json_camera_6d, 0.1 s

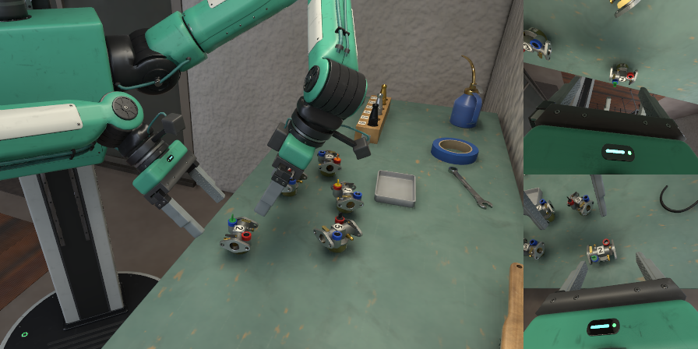R -93 62 699, 67 71 22, -25 49 -83, 92. L 16 25 715, -43 72 54, -25 48 -84, 110. Camera 495, 1 -87 -50
{"right": {"position": [-0.093, 0.062, 0.699], "rotation": [0.703, -0.499, -0.507, -0.250, 0.493, -0.833], "gripper": 0.092}, "left": {"position": [0.016, 0.025, 0.715], "rotation": [0.866, 0.500, 0.029, -0.249, 0.480, -0.841], "gripper": 0.110}}

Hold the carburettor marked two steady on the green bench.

{"right": {"position": [-0.078, 0.071, 0.727], "rotation": [0.690, -0.540, -0.482, -0.212, 0.486, -0.848], "gripper": 0.092}, "left": {"position": [0.012, 0.042, 0.710], "rotation": [0.863, 0.500, 0.066, -0.215, 0.484, -0.848], "gripper": 0.110}}
